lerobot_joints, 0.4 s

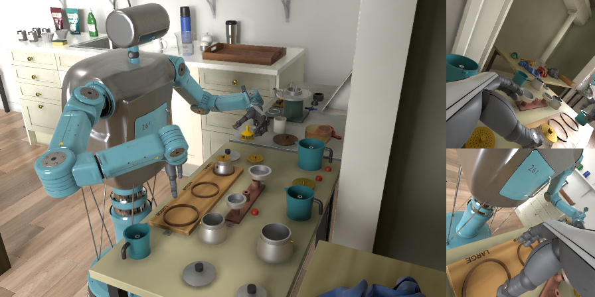R joints 73 64 -60 118 116 -82 -67, 376 -215 117, 0 4 -100, -45 89 3, 88, tips 15 -5 124, 24 98 126, 7 98 125. L joints 8 44 7 113 111 -62 17, 431 208 138, -24 -92 -30, -97 25 0, 78, tips 15 -1 125, 23 -93 126, 6 -93 125. Torso joints 218. Base. Camera 961 -1095 740, -39 81 -44, 90 43 -2
{"right_j1.pos": 72.7, "right_j2.pos": 63.9, "right_j3.pos": -60.1, "right_j4.pos": 117.6, "right_j5.pos": 115.7, "right_j6.pos": -82.1, "right_j7.pos": -67.2, "right_grip.pos": 92, "right_thumb_x.pos": 15.4, "right_thumb_y.pos": -4.9, "right_thumb_z.pos": 124.3, "right_index_x.pos": 24.3, "right_index_y.pos": 97.8, "right_index_z.pos": 125.6, "right_middle_x.pos": 6.5, "right_middle_y.pos": 98.4, "right_middle_z.pos": 125.2, "left_j1.pos": 8.0, "left_j2.pos": 44.4, "left_j3.pos": 6.6, "left_j4.pos": 112.8, "left_j5.pos": 110.8, "left_j6.pos": -62.1, "left_j7.pos": 17.3, "left_grip.pos": 81, "left_thumb_x.pos": 14.9, "left_thumb_y.pos": -0.5, "left_thumb_z.pos": 124.8, "left_index_x.pos": 23.5, "left_index_y.pos": -92.9, "left_index_z.pos": 125.6, "left_middle_x.pos": 6.2, "left_middle_y.pos": -93.4, "left_middle_z.pos": 125.1, "t1.pos": 218.2, "forward.pos": 0.0, "left.pos": 0.0, "turn_left.pos": 0.0}

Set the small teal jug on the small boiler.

{"right_j1.pos": 74.4, "right_j2.pos": 66.9, "right_j3.pos": -61.2, "right_j4.pos": 109.5, "right_j5.pos": 119.4, "right_j6.pos": -97.8, "right_j7.pos": -90.1, "right_grip.pos": 91, "right_thumb_x.pos": 15.5, "right_thumb_y.pos": -4.7, "right_thumb_z.pos": 124.3, "right_index_x.pos": 24.3, "right_index_y.pos": 98.0, "right_index_z.pos": 125.5, "right_middle_x.pos": 6.5, "right_middle_y.pos": 98.4, "right_middle_z.pos": 124.8, "left_j1.pos": 8.0, "left_j2.pos": 44.4, "left_j3.pos": 6.6, "left_j4.pos": 112.8, "left_j5.pos": 110.8, "left_j6.pos": -62.1, "left_j7.pos": 17.2, "left_grip.pos": 81, "left_thumb_x.pos": 14.8, "left_thumb_y.pos": -0.6, "left_thumb_z.pos": 124.8, "left_index_x.pos": 23.4, "left_index_y.pos": -93.1, "left_index_z.pos": 125.6, "left_middle_x.pos": 6.1, "left_middle_y.pos": -92.9, "left_middle_z.pos": 125.9, "t1.pos": 218.4, "forward.pos": -0.1, "left.pos": -0.1, "turn_left.pos": 0.0}
